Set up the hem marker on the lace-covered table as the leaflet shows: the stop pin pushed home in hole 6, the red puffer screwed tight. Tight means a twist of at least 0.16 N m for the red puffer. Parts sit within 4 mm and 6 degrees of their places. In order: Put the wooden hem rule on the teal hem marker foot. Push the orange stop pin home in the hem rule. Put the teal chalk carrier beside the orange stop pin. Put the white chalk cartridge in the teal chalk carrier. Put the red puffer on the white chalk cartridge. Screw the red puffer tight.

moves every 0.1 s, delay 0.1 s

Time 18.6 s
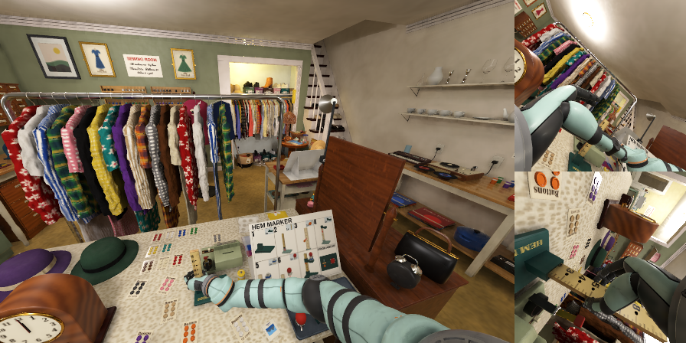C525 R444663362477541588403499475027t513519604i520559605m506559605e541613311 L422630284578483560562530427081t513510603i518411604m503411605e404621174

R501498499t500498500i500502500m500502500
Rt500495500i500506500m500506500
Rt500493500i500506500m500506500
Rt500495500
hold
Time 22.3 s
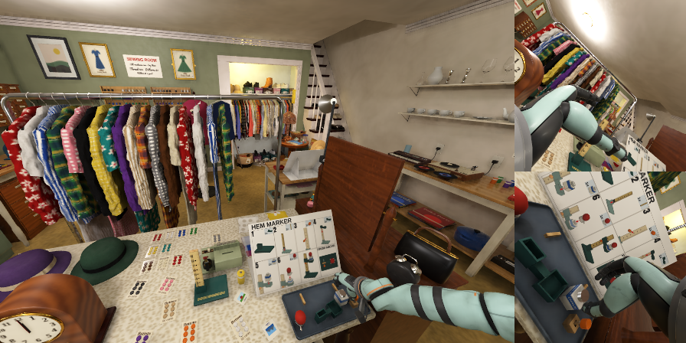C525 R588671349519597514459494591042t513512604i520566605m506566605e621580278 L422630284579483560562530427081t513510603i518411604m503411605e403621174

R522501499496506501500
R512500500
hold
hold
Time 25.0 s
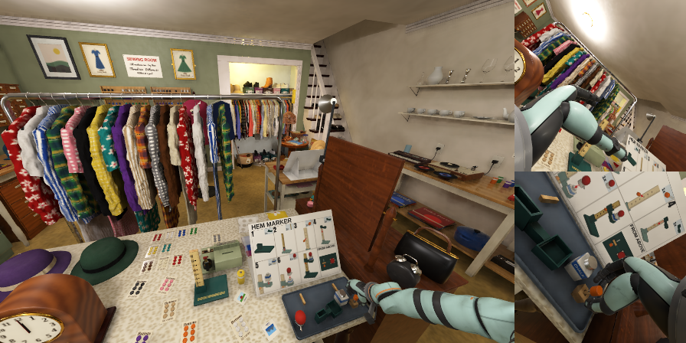C525 R599683349520598507468500595026t513520604i520558605m506559605e619586279 L422630284579483560562530427081t513510603i518411604m503411605e403621174

Rt500504500i500496500m500495500
Rt500504500i500496500m500495500
Rt500504500i500495500m500495500
Rt500504500i500495500m500495500
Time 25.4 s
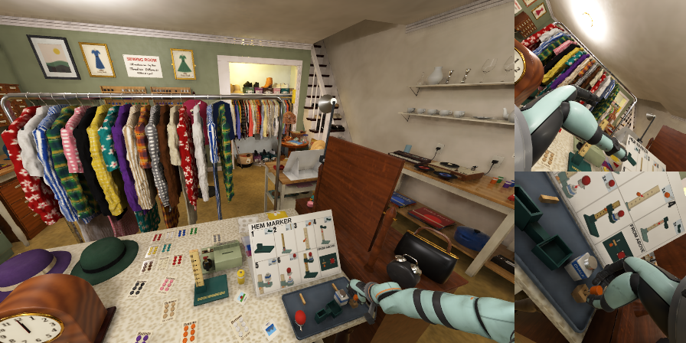C525 R599683349520598507468500595015t513525604i520554605m506553605e619586279 L422630284579483560562530427081t513510603i518411604m503411605e403621174

Rt500504500i500495500m500495500
Rt500499500i500495500m499500500
Rt500502499i500499499m500499499
Rt500507498i499499499m500497498
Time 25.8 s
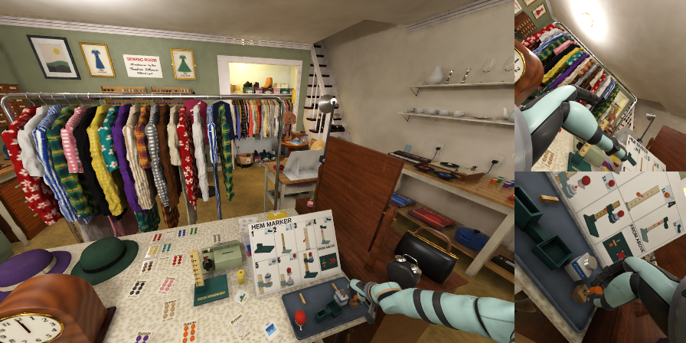C525 R599682349520598507468500595011t513525605i520549606m505550606e619586279 L422630284579483560562530427081t513510603i518411604m503411605e403621174

Rt501510497i499499499m500496498
R500490500i499497500
R500476500i499497499
R498466499502498498500t500507498i499496498
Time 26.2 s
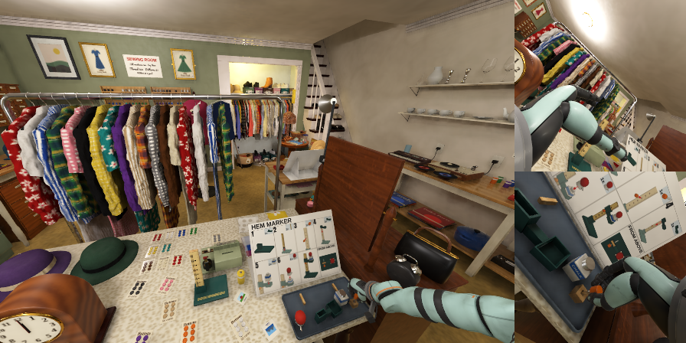C525 R599680349520598507468500595009t513528604i520550606m506550605e620584279 L422630284579483560562530427081t513510603i518411604m503411605e403621174

R494462498506494495500t500508498m500495498
R487466497509490493500i500495498
R479474497511488492500t500510497m499494498e505494489
R472482497512488491500i499495499e503504490
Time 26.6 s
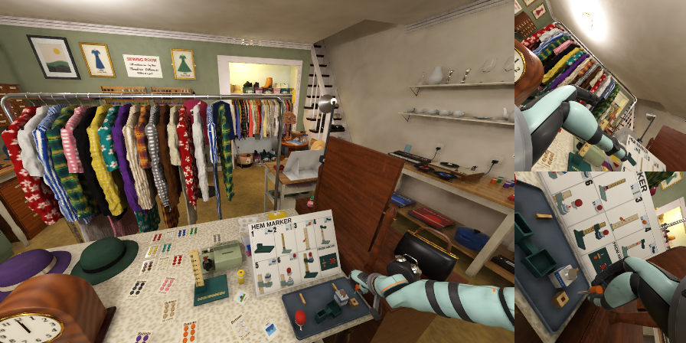C525 R596665349526595519458494590009t513528604i520550605m506550605e623574276 L422630284579483560562530427081t513510603i518411604m503411605e403621174

R467488497512489491500
R462492496512489491500m500495498
R458495496512488492500
R455497497511488492500
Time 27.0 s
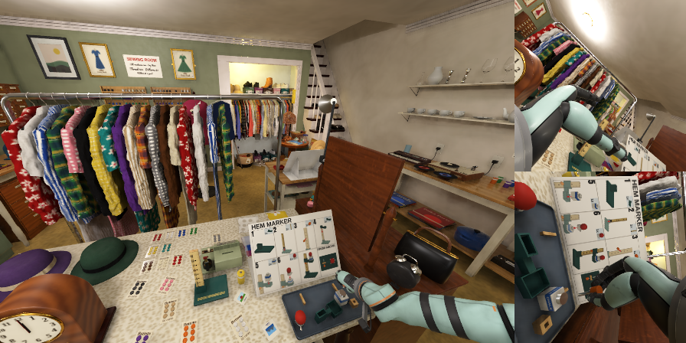C525 R581661348534585540441486580009t513528604i520549605m505549605e623580272 L422630284579483560562530427081t513510603i518411604m503411605e403621174

R453499497511488491500
R451500497512488491500e485535503
R451501497512488492500e482534505
R450501497511488492500e479533506
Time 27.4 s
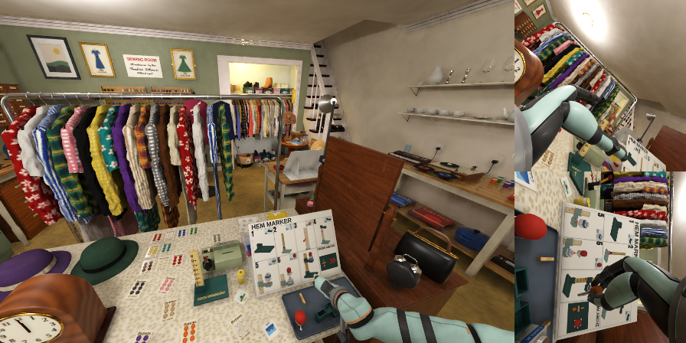C525 R560660348536571560426482565009t513528604i520549605m505549605e618594273 L422630284578483560562530427081t513510603i518411604m503411605e403621174

R450501498511488492500e477531507
R450501498511488492500e475529509
R450501498512489492500e473527511
R450501497511489492500
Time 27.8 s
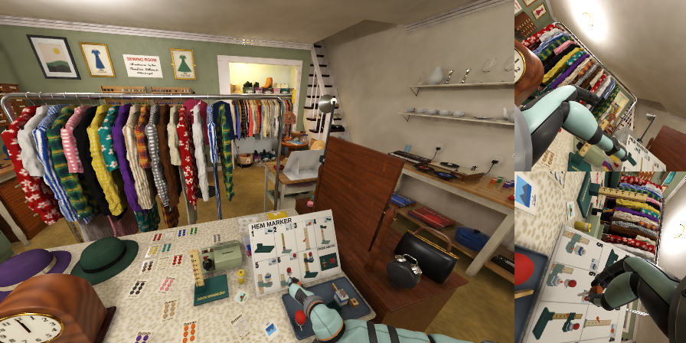C525 R535661348531553579413484546009t513528604i520549605m505549605e605612277 L422630284578483560562530427081t513510603i518411604m503411605e403621174

R450501498511488491500
R450501498511488491500
R451500498511488492500
R452500498511488492500e470511517
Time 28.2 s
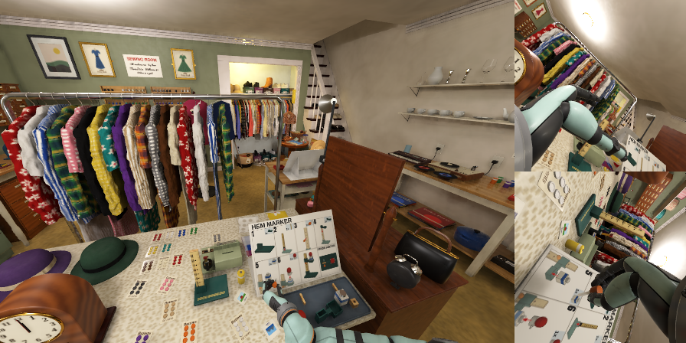C525 R516661348524536590405489530009t513528604i520549605m505549605e595619281 L422630284578483560562530427081t513510603i518411604m503411605e404621174

R452500498511488492500e469508519
R453499499511488491500
R454499499511488491500
R454499498511488491500
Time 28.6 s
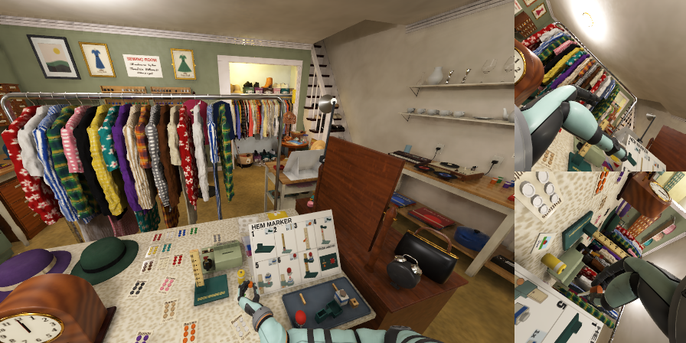C525 R494661348511517598401499511009t513528604i520549605m505549605e581624288 L422630284578483560562530427081t513510603i518411604m503411605e404621174

R455498498511488492500
R456498499511488492500
R457498499510488491500e467496518
R459498498510489491500e467494517
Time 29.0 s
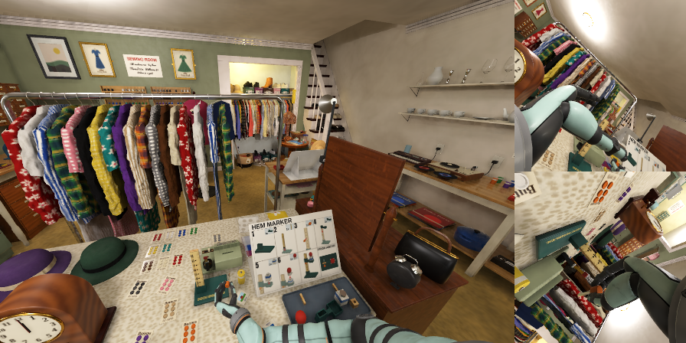C525 R471660348492497600401514493009t513528604i520549605m505549605e563625297 L422630284578483560562530427081t513510603i518411604m503411605e404621174

R460498498511489491500
R464498498510489492500
R469498498508490493500
R476498499507492494500
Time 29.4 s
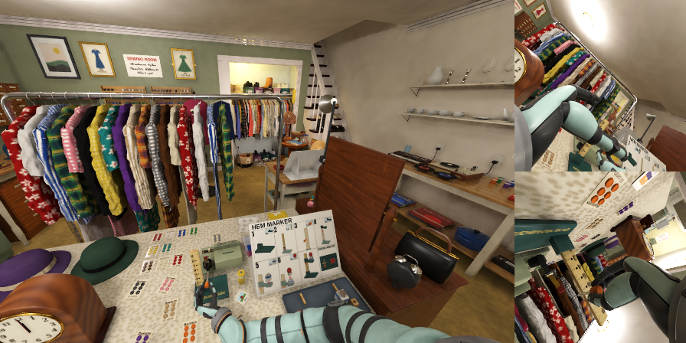C525 R456660347478485596405526482009t513528604i520549605m505549605e552623301 L422630284578483560562529427081t513510603i518411604m503411605e404621174

R484498500505494495500
R490498499503496497500
hold
hold
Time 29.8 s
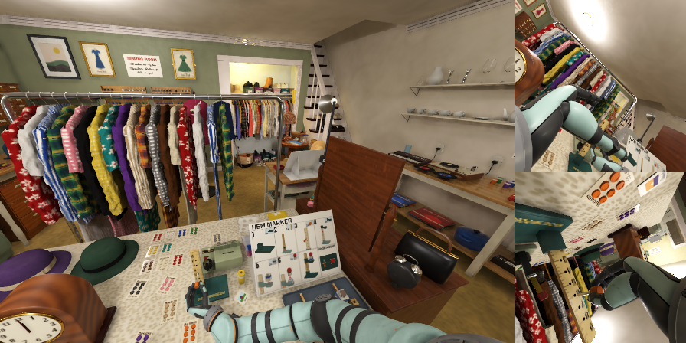C525 R448659347469480593409534477009t513528604i520549605m505549605e545621303 L422630284578483560562529427081t513510603i518411604m503411605e404621174

hold
hold
R501498500
R502498500
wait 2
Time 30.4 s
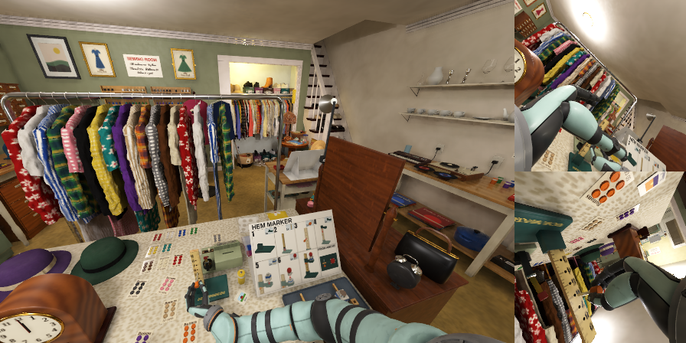C525 R449659347469480593409534477009t513528604i520549605m505549605e545620303 L422630284578483560562529427081t513510603i518411604m503411605e404621174

hold
R501497501499499500500
R501496503497498499500
R500495504496498499500
R499496504497499499500
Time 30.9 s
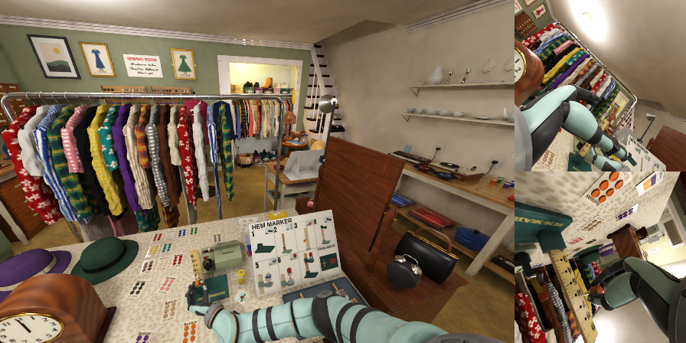C525 R448659349467484593410534474009t513528604i520549605m505549605e546619305 L422630284578483560562529427081t513510603i518411604m503411605e404621174

R500498505
R500498505
R499498505
R499498504
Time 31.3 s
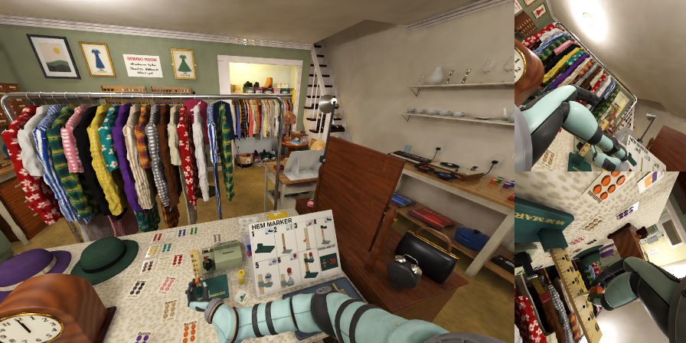C525 R448658351467485593410534473009t513528604i520549605m505549605e546618306 L422630284578483560562529427081t513510603i518411604m503411605e404621174

R500498502
hold
hold
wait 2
R500499503
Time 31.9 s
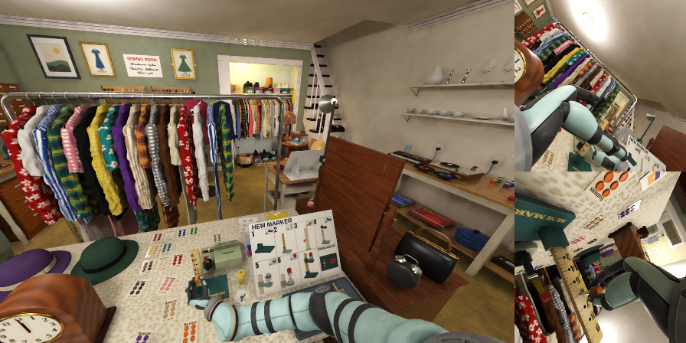C525 R447658352467485593410534473009t513528604i520549605m505549605e545618306 L422630284578483560562530427081t513510603i518411604m503411605e404621174

R499499507
R499499508
R499498508501499500500
R499498507
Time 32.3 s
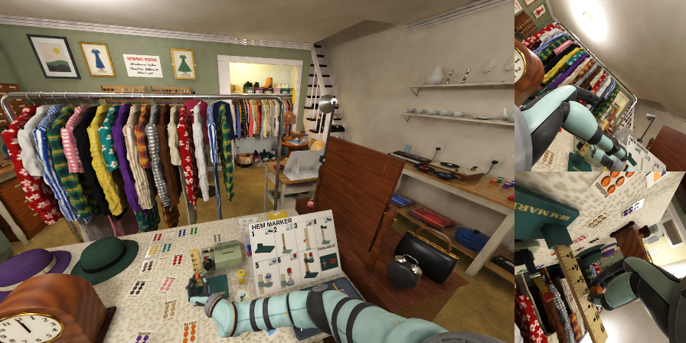C525 R447659355467485593410534473009t513528604i520549605m505549605e544617307 L422630284578483560562529427081t513510603i518411604m503411605e404621174

R499498507t499509497m500494497
R499499508
R499499507
R499498504
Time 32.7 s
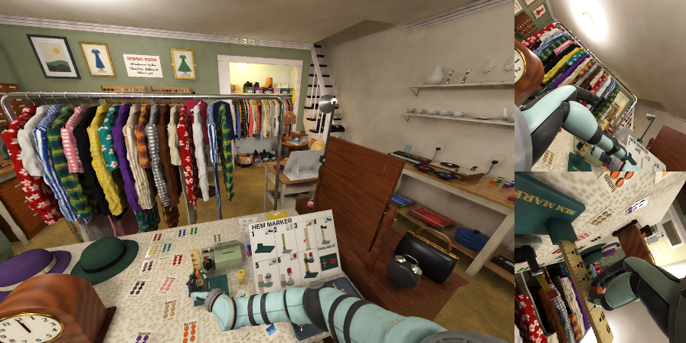C525 R446659359466484593410534473009t512528604i520549605m505549605e541616308 L422630284578483560562529427081t513510603i518411604m503411605e404621174

hold
R501498501
hold
R501499501501499501500t500508498i500497499m500496498
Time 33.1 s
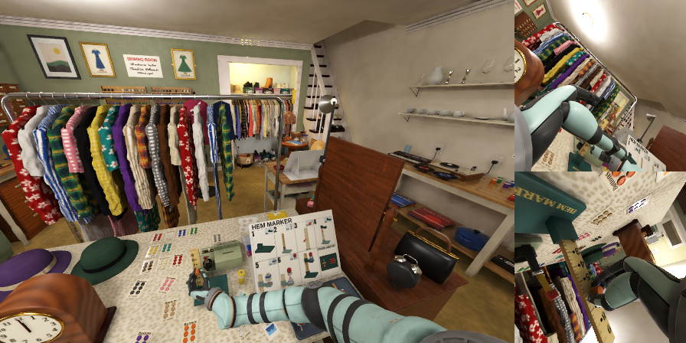C525 R446659359466485593410534473009t512528604i520549605m505549605e540616308 L422630284578483560562530427081t513510603i518411604m503411605e404621174

Rt500503500i500499500m500499500
R501498500500500500500t500499500i500501500m500501500
Rt500499500i500502500m500501500
Rt500498500i500502500m500502500
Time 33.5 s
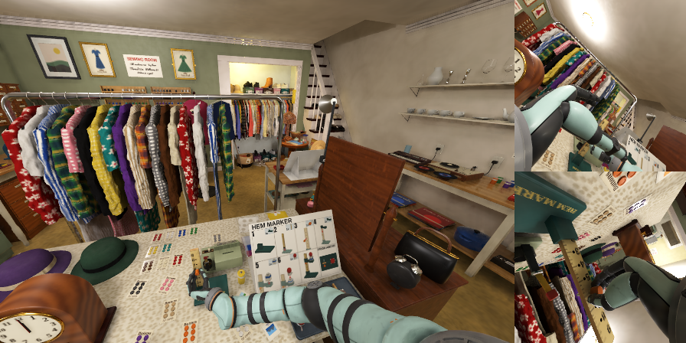C525 R446659359465484592410534472011t512526605i520550605m505550605e540616308 L422630284578483560562530427081t513510603i518411604m503411605e404621174

Rt500498500i500503500m500502500
Rt501494500i500507500m500506500
Rt501490500i500511500m500511500
Rt501492500i500510500m500510500
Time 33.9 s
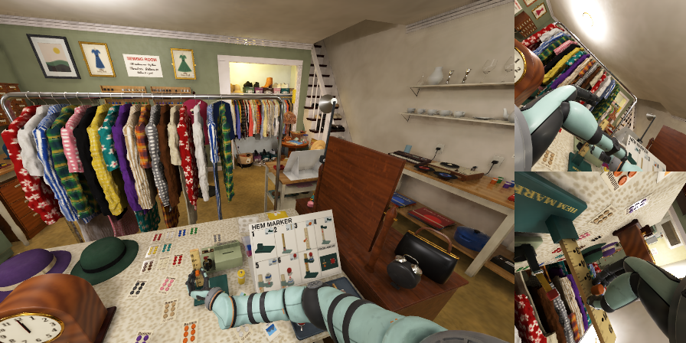C525 R446659359465484592410534472023t512521605i520557605m505557605e541616308 L422630284578483560562529427081t513510603i518411604m503411605e404621174

hold
hold
Rt500499500
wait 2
R502499497
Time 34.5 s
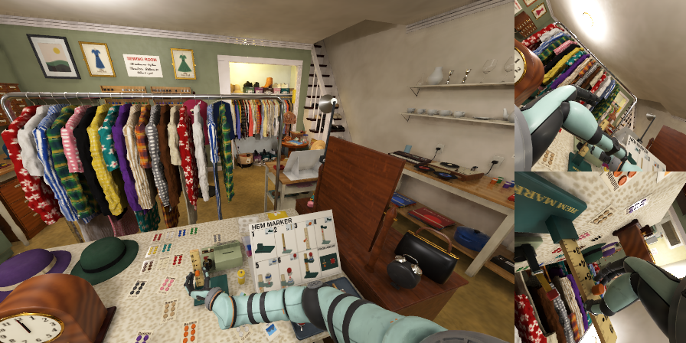C525 R446659359465484592410534472035t512516604i520563605m505563605e541616308 L422630284578483560562529427081t513510603i518411604m503411605e404621174

R506501486
R512502476499501501500
R517501480493503504500e520508495
R520500489488505507500e521506496
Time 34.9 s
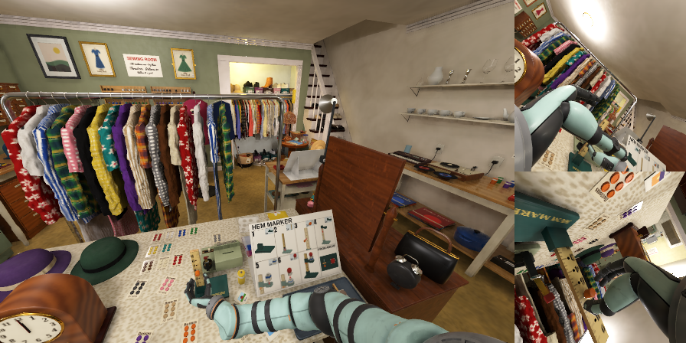C525 R449660352467486593409532473035t512516605i520563605m505563605e545618306 L422630284578483560562530427081t513510603i518411604m503411605e404621174

R523499495486507509500e522505495
R524498497485507509500
R525498498485507509500
R527498499485507509500
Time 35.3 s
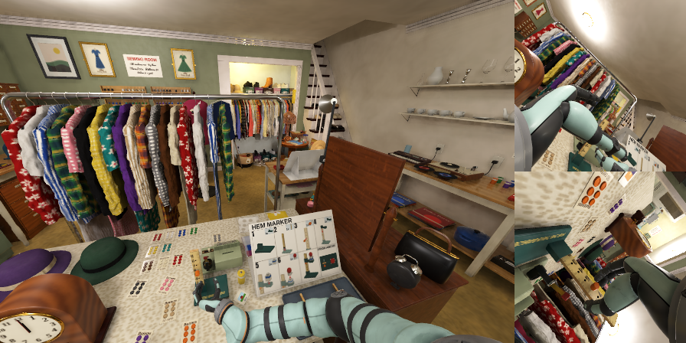C525 R459661350477504597404514477035t512516605i520563605m505563605e554620304 L422630284579483560562530427081t513510603i518411604m503411605e404621174

R527498499485507508500
R527498499485507508500
R528497499485507508500
R528497499485507509500
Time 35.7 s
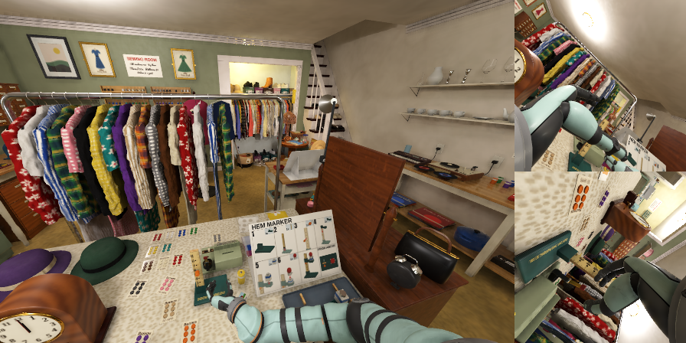C525 R472661350486527595401495487035t512516605i520563605m505563605e569621300 L422630284579483560562530427081t513510603i518411604m503411605e404621174

R528498499485507509500
R529498499485507508500e525494495
R530498500485507508500e525492496
R530499500485507508500
